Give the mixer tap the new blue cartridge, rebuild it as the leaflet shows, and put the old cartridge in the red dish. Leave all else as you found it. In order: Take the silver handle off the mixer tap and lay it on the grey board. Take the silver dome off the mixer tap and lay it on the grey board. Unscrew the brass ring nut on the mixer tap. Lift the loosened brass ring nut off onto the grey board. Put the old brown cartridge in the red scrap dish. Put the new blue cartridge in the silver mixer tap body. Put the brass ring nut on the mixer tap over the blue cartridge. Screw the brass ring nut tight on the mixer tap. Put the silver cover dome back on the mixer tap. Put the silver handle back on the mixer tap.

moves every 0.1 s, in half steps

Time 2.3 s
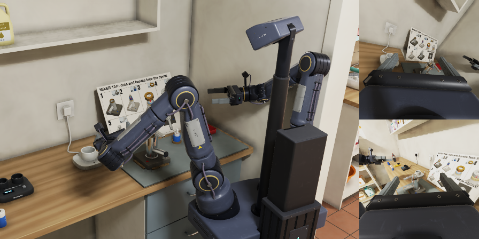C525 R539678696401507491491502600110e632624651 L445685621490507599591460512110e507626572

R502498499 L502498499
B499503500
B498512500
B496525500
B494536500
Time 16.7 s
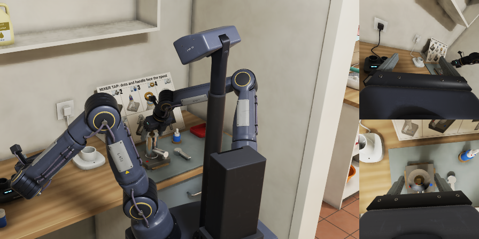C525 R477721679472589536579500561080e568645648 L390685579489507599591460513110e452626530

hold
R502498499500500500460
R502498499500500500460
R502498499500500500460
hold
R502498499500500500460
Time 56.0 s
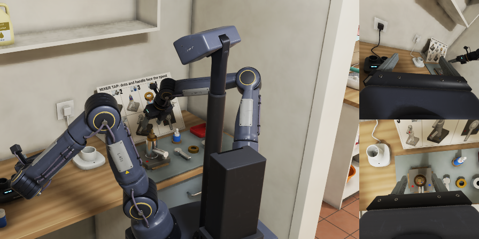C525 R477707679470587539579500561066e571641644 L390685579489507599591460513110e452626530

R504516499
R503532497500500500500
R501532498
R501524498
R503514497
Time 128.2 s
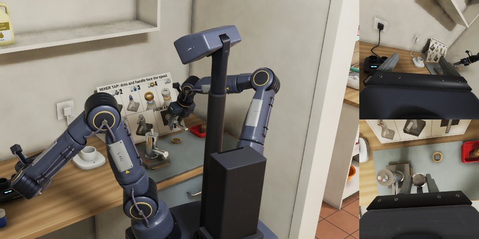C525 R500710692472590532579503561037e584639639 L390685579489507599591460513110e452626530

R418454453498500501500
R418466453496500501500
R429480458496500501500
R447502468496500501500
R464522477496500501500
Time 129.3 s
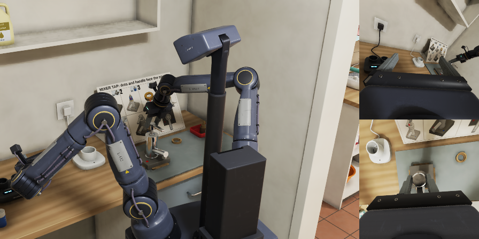C525 R477708679471592528579506561037e569641645 L390685579489507599591460513110e452626530

R504504499
R502506499
R499504498
R496502495
R498502492
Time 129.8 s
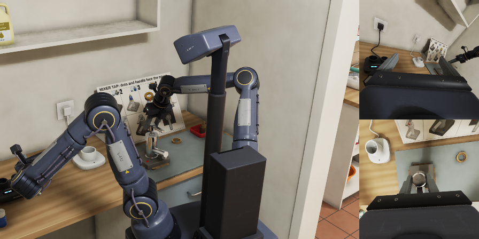C525 R477709679472592529579505561037e569641645 L390685579489507599591460513110e452626530

R502502491
R506502492
R506502492
R503502497502500499500
R502506499506500498500
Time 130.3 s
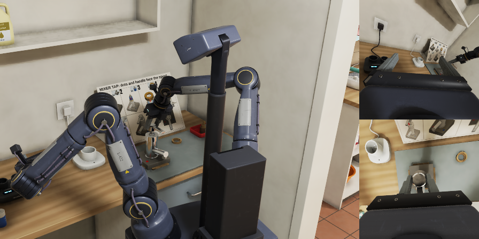C525 R477709679471591530579505561037e569641644 L390685579489507599591460513110e452626530

R500508500510500497500
R500506500512498499500
R502506499
R502510499
R502512499500502500500
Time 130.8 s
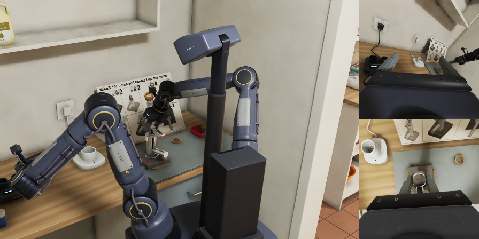C525 R477712679472589535579500562037e568640643 L390685579489507599591460513110e452626530

R502510499
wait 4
R501500502
R501496502
hold
hold
R501498502500500500535
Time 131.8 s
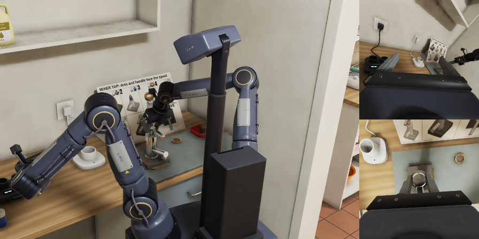C525 R477713679473589535579500561037e568640643 L390685579489507599591460513110e452626530

hold
hold
hold
hold
hold
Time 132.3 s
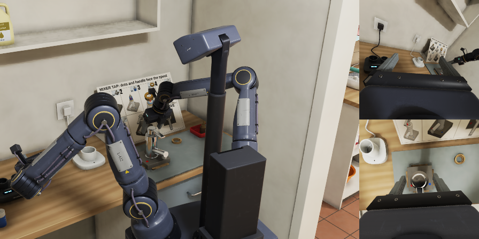C525 R477713679473589535579500561072e567640644 L390685579489507599591460513110e452626530

R501484498
R501472498
R504470499
R504476499
R502486499
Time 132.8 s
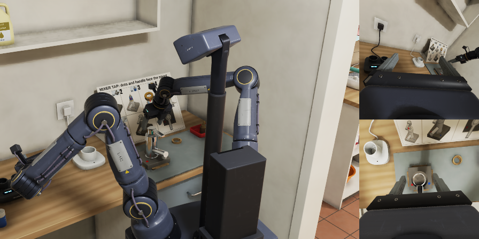C525 R477707679473589535579500561072e568639642 L390685579489507599591460513110e452626530

hold
hold
hold
R505478494501500502538
R511456488
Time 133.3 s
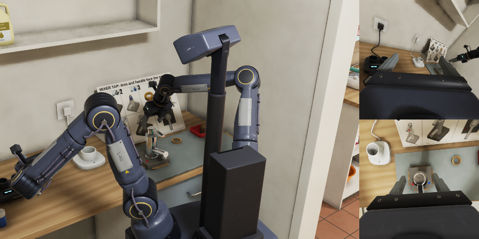C525 R477703679472589536579500561072e569639641 L390685579489507599591460513110e452626530

R525448472
R537454456
R539462449
R536472454
R529480462499500498500
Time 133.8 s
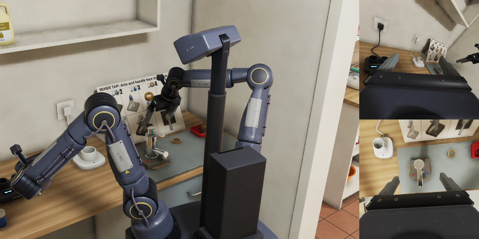C525 R486693667472589536579500561110e578632630 L390685579489507599591460513110e452626530

R523486472
R514492483
R507496494
hold
hold
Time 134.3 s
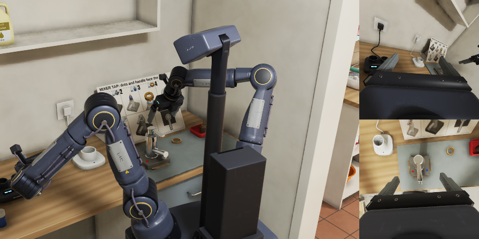C525 R488692664473589536579500561110e581631627 L390685579489507599591460513110e452626530

hold
hold
hold
hold
hold
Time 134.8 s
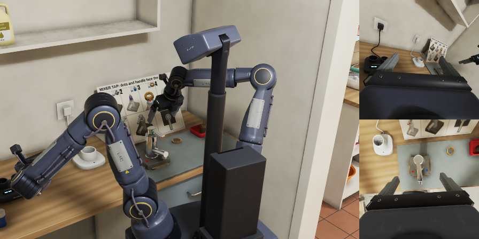C525 R488692665473589536579500561110e581631627 L390685579489507599591460513110e452626530

hold
hold
hold
hold
hold
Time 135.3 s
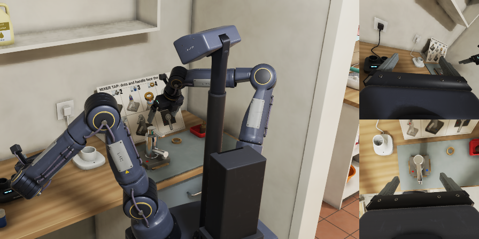C525 R488692665473589536579500561110e581631627 L390685579489507599591460513110e452626530

done
